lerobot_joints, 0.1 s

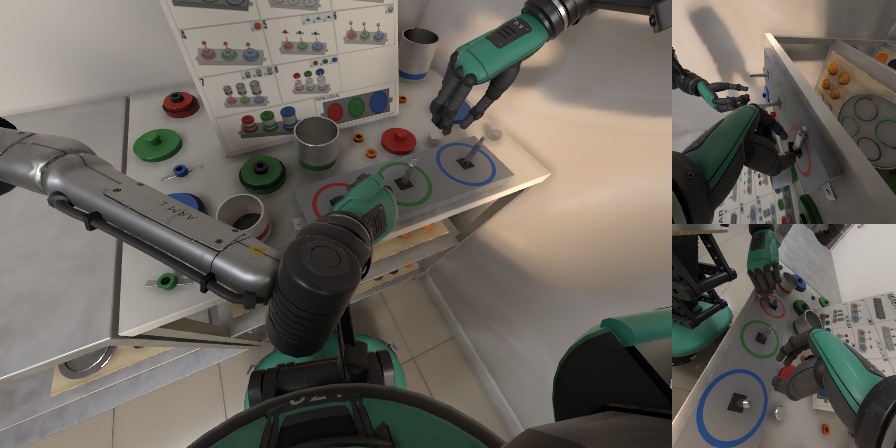R joints 131 69 -112 95 135 -81 -73, 489 -270 111, 0 0 -100, -10 99 0, 24, tips 15 28 124, 24 66 125, 7 66 125, -10 40 66, -21 39 60. L joints 103 19 -99 141 25 -90 34, 373 -69 54, 71 20 -67, -27 96 0, 13, tips 15 -27 124, 15 -66 125, 6 -43 74, -10 -40 66, -21 -39 60. Torso joints 151. Base. Camera 183 -12 351, 48 -10 -87, -14 -99 4
{"right_j1.pos": 131.3, "right_j2.pos": 68.6, "right_j3.pos": -112.0, "right_j4.pos": 94.9, "right_j5.pos": 135.2, "right_j6.pos": -80.6, "right_j7.pos": -73.4, "right_grip.pos": 25, "right_thumb_x.pos": 14.8, "right_thumb_y.pos": 27.6, "right_thumb_z.pos": 124.1, "right_index_x.pos": 23.8, "right_index_y.pos": 66.0, "right_index_z.pos": 125.1, "right_middle_x.pos": 6.6, "right_middle_y.pos": 66.3, "right_middle_z.pos": 125.3, "right_ring_x.pos": -9.6, "right_ring_y.pos": 40.1, "right_ring_z.pos": 65.7, "right_little_x.pos": -21.3, "right_little_y.pos": 38.7, "right_little_z.pos": 59.7, "left_j1.pos": 103.5, "left_j2.pos": 18.6, "left_j3.pos": -98.7, "left_j4.pos": 140.8, "left_j5.pos": 25.0, "left_j6.pos": -89.6, "left_j7.pos": 34.1, "left_grip.pos": 13, "left_thumb_x.pos": 14.7, "left_thumb_y.pos": -27.1, "left_thumb_z.pos": 124.5, "left_index_x.pos": 15.2, "left_index_y.pos": -66.3, "left_index_z.pos": 125.4, "left_middle_x.pos": 6.4, "left_middle_y.pos": -43.4, "left_middle_z.pos": 74.2, "left_ring_x.pos": -9.7, "left_ring_y.pos": -40.4, "left_ring_z.pos": 66.5, "left_little_x.pos": -21.3, "left_little_y.pos": -39.1, "left_little_z.pos": 59.8, "t1.pos": 151.0, "forward.pos": 0.0, "left.pos": 0.0, "turn_left.pos": 0.0}

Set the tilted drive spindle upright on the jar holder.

{"right_j1.pos": 131.3, "right_j2.pos": 68.6, "right_j3.pos": -112.1, "right_j4.pos": 94.9, "right_j5.pos": 135.2, "right_j6.pos": -80.6, "right_j7.pos": -73.5, "right_grip.pos": 25, "right_thumb_x.pos": 14.8, "right_thumb_y.pos": 27.7, "right_thumb_z.pos": 124.1, "right_index_x.pos": 23.8, "right_index_y.pos": 66.1, "right_index_z.pos": 125.1, "right_middle_x.pos": 6.6, "right_middle_y.pos": 66.4, "right_middle_z.pos": 125.3, "right_ring_x.pos": -9.6, "right_ring_y.pos": 40.0, "right_ring_z.pos": 65.6, "right_little_x.pos": -21.2, "right_little_y.pos": 38.7, "right_little_z.pos": 59.8, "left_j1.pos": 103.7, "left_j2.pos": 17.0, "left_j3.pos": -100.2, "left_j4.pos": 140.4, "left_j5.pos": 23.1, "left_j6.pos": -91.3, "left_j7.pos": 34.1, "left_grip.pos": 13, "left_thumb_x.pos": 14.5, "left_thumb_y.pos": -27.0, "left_thumb_z.pos": 124.8, "left_index_x.pos": 15.1, "left_index_y.pos": -66.7, "left_index_z.pos": 125.4, "left_middle_x.pos": 6.3, "left_middle_y.pos": -43.4, "left_middle_z.pos": 73.6, "left_ring_x.pos": -9.8, "left_ring_y.pos": -40.4, "left_ring_z.pos": 66.6, "left_little_x.pos": -21.1, "left_little_y.pos": -39.1, "left_little_z.pos": 59.9, "t1.pos": 151.0, "forward.pos": 0.0, "left.pos": 0.0, "turn_left.pos": 0.0}
